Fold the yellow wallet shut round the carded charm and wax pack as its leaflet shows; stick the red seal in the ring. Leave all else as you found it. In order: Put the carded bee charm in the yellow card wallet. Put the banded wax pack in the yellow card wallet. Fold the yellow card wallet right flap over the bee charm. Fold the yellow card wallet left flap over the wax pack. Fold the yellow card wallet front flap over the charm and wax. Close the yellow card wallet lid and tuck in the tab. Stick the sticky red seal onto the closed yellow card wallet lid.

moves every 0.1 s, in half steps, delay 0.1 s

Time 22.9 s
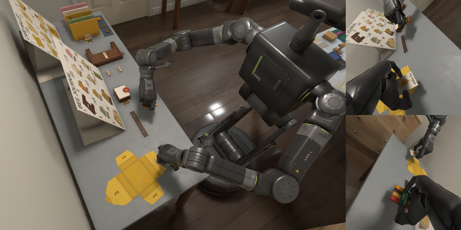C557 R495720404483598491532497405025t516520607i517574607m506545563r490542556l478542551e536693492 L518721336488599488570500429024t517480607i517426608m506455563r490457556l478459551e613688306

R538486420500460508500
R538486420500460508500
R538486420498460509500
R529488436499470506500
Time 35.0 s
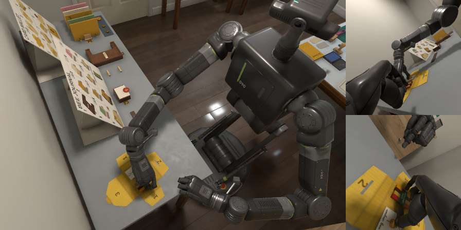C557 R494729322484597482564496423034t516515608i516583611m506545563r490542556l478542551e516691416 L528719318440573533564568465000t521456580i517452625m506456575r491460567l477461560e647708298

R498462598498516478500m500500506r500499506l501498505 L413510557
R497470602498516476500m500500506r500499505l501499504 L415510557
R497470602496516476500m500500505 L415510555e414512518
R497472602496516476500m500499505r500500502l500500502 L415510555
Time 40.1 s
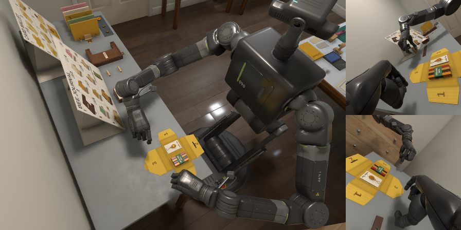C557 R494717362510597478541476412040t516509616i515584616m506544574r490540566l479539560e514701453 L528718316461588526574547452000t521456580i517452625m506456575r491460567l477461560e640699289

hold
hold
hold
hold
L502498502
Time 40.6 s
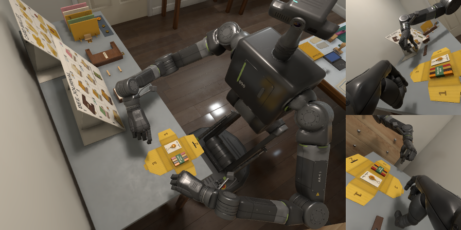C557 R494717362510597478541476412040t516509616i515584616m506544574r490540566l479539560e514701453 L528718316460588525574547452000t521456580i517452625m506456575r491460567l477461560e640699289

hold
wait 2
B496502498
B484506494
B470512489
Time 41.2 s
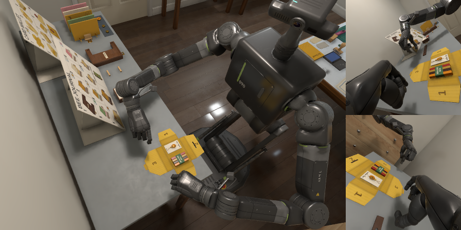C557 R494717362510597478541476412040t516509616i515584616m506544574r490540566l479539560e515701454 L529718317461588526574547452000t521456580i517452625m506456575r491460567l477461560e640699289

B460516485
B458516485
B466513488
B481507493
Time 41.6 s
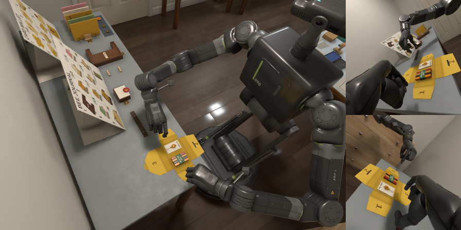C557 R514716371508597478537476410040t516509616i515584616m506544574r490540566l479539560e538701462 L546717324461588527571548449000t521456580i517452625m506456575r491460567l477461560e655699291

hold
hold
hold
L506496501
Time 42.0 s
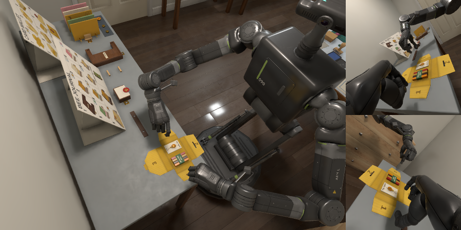C557 R513717371509597478537476410040t516509616i515584616m506544574r490540566l479539560e539700462 L544718325462588528572547449000t521456580i517452625m506456575r491460567l477461560e655699291

hold
hold
hold
hold
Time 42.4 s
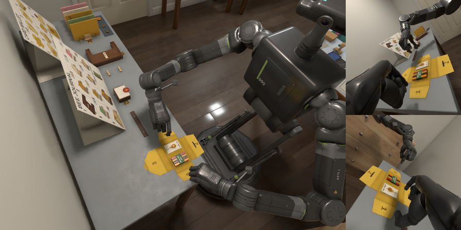C557 R514717372509597478537476410040t516509616i515584616m506544574r490540566l479539560e539701462 L546718324462588527572547448000t521456580i517452625m506456575r491460567l477461560e656699291

hold
hold
hold
Lt500500503i500496501
Lt499502518i498481504
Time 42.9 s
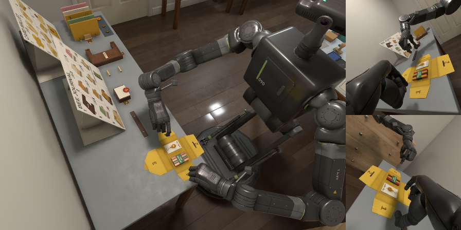C557 R513717372509597478537476410040t516509616i515584616m506544574r490540566l479539560e539701462 L546718325462588527572547448000t521456580i517452625m506456575r491460567l477461560e655699291

Lt497520538i498466504l501500500
Lt495548539i498450499
Lt495552524
Lt498533507i500474495
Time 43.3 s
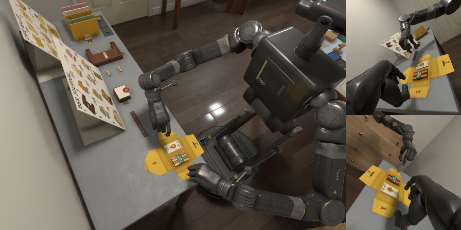C557 R513717372509597478537476410040t516509616i515584616m506544574r490540566l479539560e539701462 L545718324462588527572547448037t517486623i515413628m506456575r491460567l478461560e655699291

Lt499515498
Lt500506499
hold
Lt499499500i500501500
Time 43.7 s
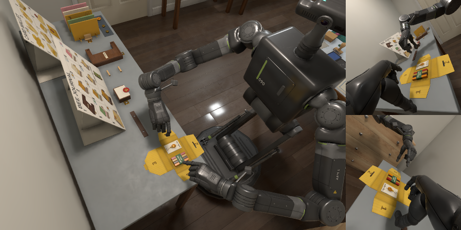C557 R513717372509597478537476410040t516509616i515584616m506544574r490540566l479539560e539701462 L545718324462588527572547448070t515510624i515395624m506456575r491460567l478461560e655699291

R502500502 Lt500490501i500506501
R502504502 L502502502t500487501i500511501
R500508502 Lt500486501i500515501
R500510500 L500504500t500488500i500514500
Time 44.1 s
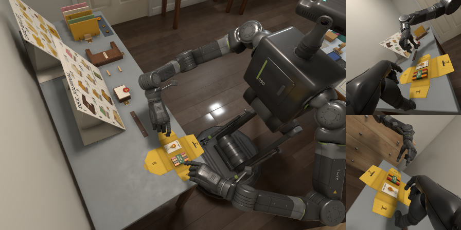C557 R513718372509597478537476410040t516509616i515584616m506544574r490540566l479539560e539701462 L546719324462588527572547448056t515501624i515404625m506456575r491460567l478461560e655699291

R502508500 L500504500t500488500i500513500
R502508502 L502504502t500488500i500512500
R502508502 L502504502t500488500i500512500
R500508502 L502502502t500490500i500512500
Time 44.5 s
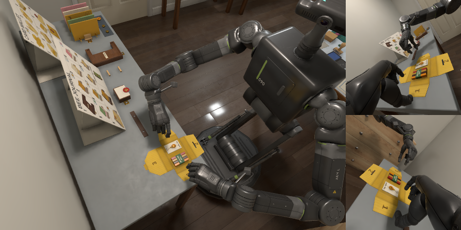C557 R513720372509597478537476410040t516509616i515584616m506544574r490540566l479539560e540702462 L546720324462588528572547448030t515484625i515423625m506456575r491460567l478461560e656699291

R500508500 L500504500t500491500i500512500
R500508500 L500504500t500491500i500510500
R502508500 L502504500t500491500i500505500
R502508502 L502502502t500496500i500503500
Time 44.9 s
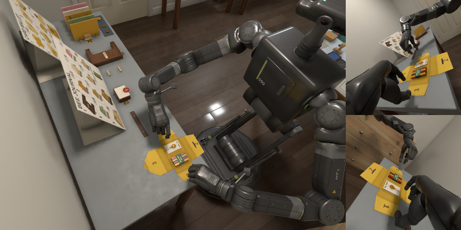C557 R513722371509597478537476410040t516509616i515584616m506544574r490540566l479539560e540702462 L545721324462588528572547448014t515475625i515435625m506456574r491460567l478461560e656700292

R502506502 L502502502
Lt500495498i501507498m500500499r500500498l501499499
Lt500499500i500501500m500500499r500500499l501500500
Lt500496499i500504499
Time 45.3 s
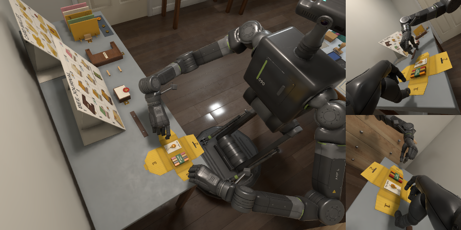C557 R513723371509597478537476410040t516509616i515584616m506544574r490540566l479539560e541703462 L546722324462588527572547448007t515469624i516439625m506456574r491460566l479461559e656700292

Lt500493499i500506499m500500497r499500498l500500498
Lt500501500i500498500m500500501r499500501l500499500
Lr500500501l500500501
L500496500i499494501m500500502
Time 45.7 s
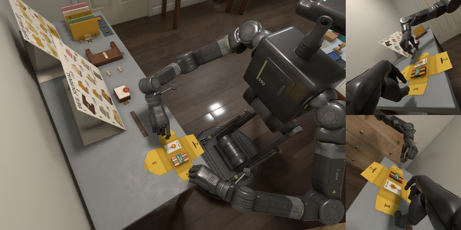C557 R513723371509597478537476410040t516509616i515584616m506544574r490540566l479539560e541703462 L546722324462588528572547448003t515467624i516441624m506457573r490460565l479461559e656700292

hold
L502496502
hold
hold
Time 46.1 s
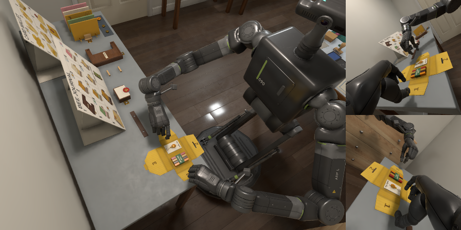C557 R513723371509597478537476410040t516509616i515584616m506544574r490540566l479539560e541703462 L546721324462588528572547448008t515470624i515437625m506456574r490460566l479461560e656700292

hold
R496526503 L498526502
R494550503 L497552505
R496552503 L497554507
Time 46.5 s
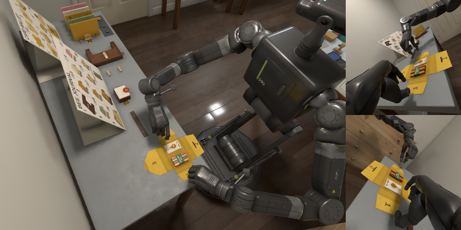C557 R513728371509597478537476410040t516509616i515584616m506544574r490540566l479539560e542704462 L545726324462588528572547448009t515470624i515437625m506456574r490460566l479461560e656702293

R500530500 L499532506
R502512500 L501512504
hold
R502502502
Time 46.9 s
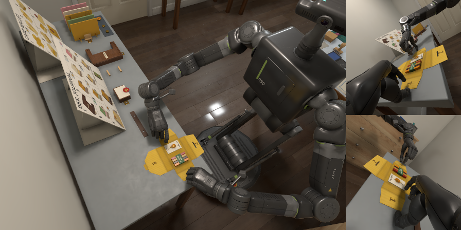C557 R513732371509597478537476410040t515509616i515584616m506544574r490540566l479539560e543705462 L545731325462588527571547448008t515470624i515437625m506456574r490460566l479461560e656704295

Rt500500499
hold
R504500497 L499498506t500500501
R508498490 L494498513
R510496486 L491496518t500501501
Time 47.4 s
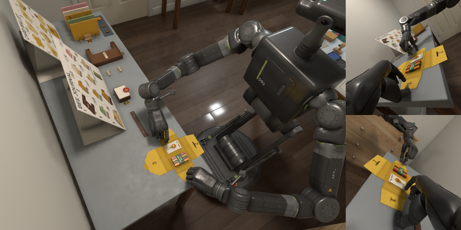C557 R513732371509597478537476410040t515509615i515584616m506544574r490540566l479539560e543705462 L545731325462588527572547448007t515469624i515437625m506456574r490460566l479461560e656704295

R508496488t500500501 L493496516
R505494493 L496494511
R506490497 L498492509
R504484497t500503500 L497486507t503497499
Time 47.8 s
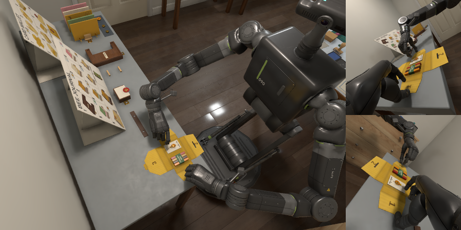C557 R514732369509597478537477410042t515507616i515584616m506544574r490540566l479539560e543705460 L544730328462588527572547448012t513474625i515437625m506456574r490460566l479461560e654704295

R504480497t500504499 L499482504
R505478495 L499480506t504493498
R507478495t501504499 L499478506t504492498
R506478491500500500500t501504499 L498478509t504490498
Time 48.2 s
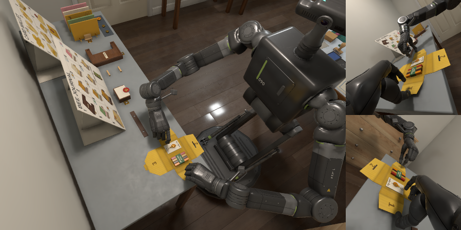C557 R514729369509597478537477410042t514507616i515584616m506544574r490540566l479539560e542705460 L543727328462588527572547448014t513476625i515437625m506456574r490460566l479461560e654703295

R508482488504502501500t501505499 L496478511500500500500t504489498
R509484484509504502500 L495480515t504489498
R511488482513506504500 L493482518500500498500t504489498
R510490480513506506500t502503499 L491486518500500498500
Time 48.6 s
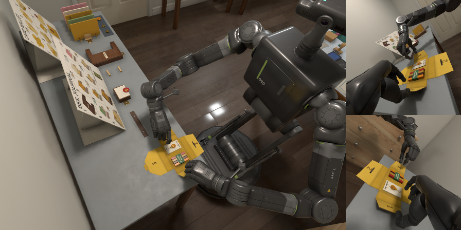C557 R515725367507598482535481408039t514510616i515584616m506544574r490540566l479539560e541703459 L543723330462589527572546448008t515469624i515437625m506456574r490460566l479461560e652702294

R512492479515506505500 L491488518500500498500
R508490480513506506500t501499500 L491488516498500498500t500502501
R511492482513504504500t500498500 L493488518t498506501
R503496493509508502500 L498494509t497506501
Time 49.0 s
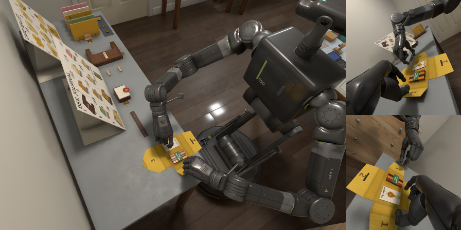C557 R517724362502600493532493405038t516511615i515584616m506544574r490540566l479539560e538700453 L540721333464590526573544447004t517465624i515437625m506456574r490460566l479461560e649702294

R490504514506514501500t499498500 L508502488t498504501
R479512528502522502500 L516510475
R477516529502530502500 L517514472500500502500
R478522522502536502500 L508510490503500504500
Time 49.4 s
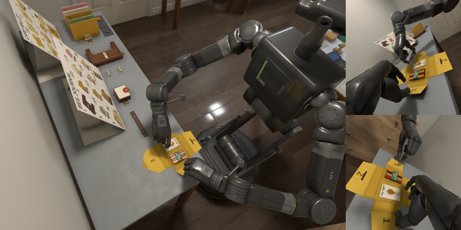C557 R514726366501600496519496402040t515509615i515584616m506544574r490540566l479539560e539701457 L542723330464590526572544447008t515470625i515437625m506456574r490460566l479461560e651702293

R479526518504540501500 L493496516503500504500
R483528509504540501500 L479496541503500504500
R491526494504542499500 L473514552
R499518486504534499500 L478534547
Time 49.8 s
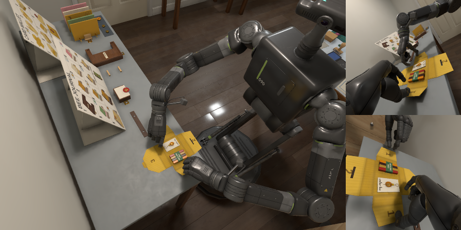C557 R510731368500600499494499400040t515509615i515584616m506544574r490540566l479539560e541703460 L540723334462588527572547448008t515470625i515437625m506456574r490460566l479461560e650703295

L487542531
R502500498 L496532513
L499516506
hold
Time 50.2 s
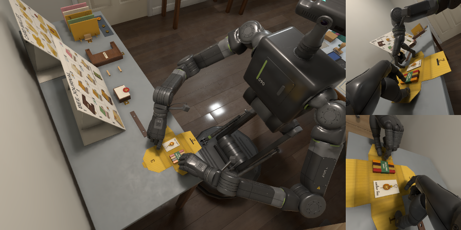C557 R510733366500600500483500401040t515509615i515584616m506544574r490540566l479539560e543705458 L537730339462588527572547448007t515469624i515437625m506456574r490460566l479461560e647707299

hold
hold
Rt500500501 Lt500502500
R500500502 Lt499502500
Lt499503500
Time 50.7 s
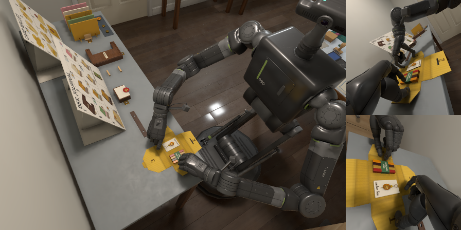C557 R510733366500600500483500401040t515509615i515584616m506544574r490540566l479539560e543705458 L537730339462588527572547448007t515468624i515437625m506456574r490460566l479461560e647707299

Rt500501500 L502500502
Lt499503501
hold
hold
R498484498498492500500 Lt500503501
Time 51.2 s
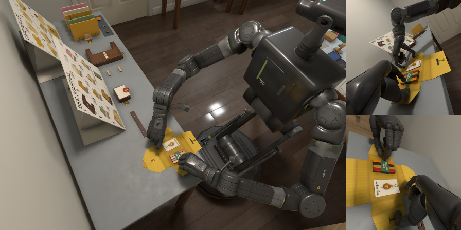C557 R510733366500600500483500401040t515510616i515584616m506544574r490540566l479539560e543705458 L537730339462588527572547448007t515469624i515437625m506456574r490460566l479461560e647707299

R494470499498482500500 Lt500504501
R491460508498474500500
R492462522498472500500
R489474537496472501500
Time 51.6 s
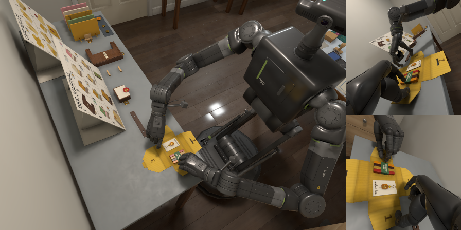C557 R509729366500600499493499400039t515510616i515584616m506544574r490540566l479539560e540703458 L537730339462588527572547448007t515469624i515437625m506456574r490460566l479461560e647707299

R486488543496474501500t500499500
R490498532498482498500
Lt500505501
R500498502500498500500
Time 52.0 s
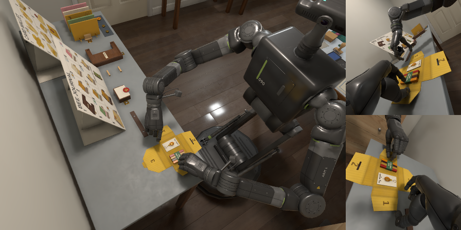C557 R506726373501600497511497401040t515509616i515584616m506544574r490540566l479539560e538700462 L537730339462588527572547448008t515469624i515437625m506456574r490460566l479461560e647707299

R502498500
hold
R504502501496494499500
R505506505489484496500
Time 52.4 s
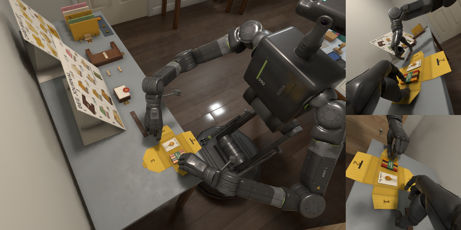C557 R507726373501600496512496401040t515509616i515584616m506544574r490540566l479539560e538700462 L537730339462588527572547448008t515469624i515437625m506456574r490460566l479461560e647707299

R506508509483474495500
R506510511479470496500
R508510511479470496500 Lt499505500
R508512509479470494500
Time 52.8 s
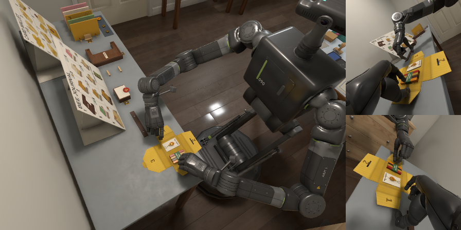C557 R508729375506599484530483406040t515509616i515584616m506544574r490540566l479539560e540702463 L537730339462588527572547448008t515469624i515437625m506456574r490460566l479461560e647707299

R509508502483476495500 Lt499505501
R511504492
R512498486
R512498486
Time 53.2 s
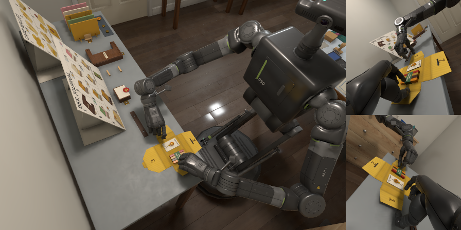C557 R509730374510597477540475412040t515509616i515584616m506544574r490540566l479539560e541703462 L537730339462588527572547448008t515470624i515437625m506456574r490460566l479461560e647707299

R510492488 Lt500505501
R508486490
R506480491502500502500
R506480489507502503500t500501500
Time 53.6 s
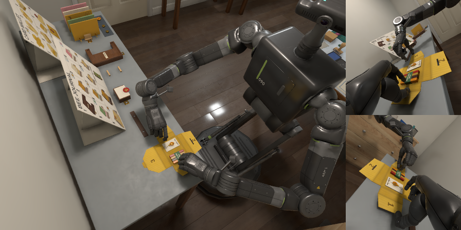C557 R511728372510597478539476411041t515508616i515584616m506544574r490540566l479539560e541703461 L537730339462588527572547448008t515470624i515437625m506456574r490460566l479461560e647707299

R507484484511504504500
R509486484513504504500t500502499
R509490482513506506500 Lt500505501
R511492482515506505500
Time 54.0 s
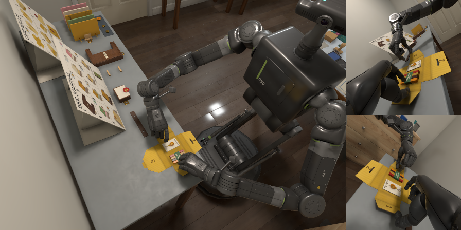C557 R512725369507599485538484409040t515509615i515584616m506544574r490540566l479539560e539701459 L537730339462588527572547448008t515470624i515437625m506456574r490460566l479461560e647707299

R511492482513506506500
R509494484511504506500
R506496489509504504500t501501500
hold
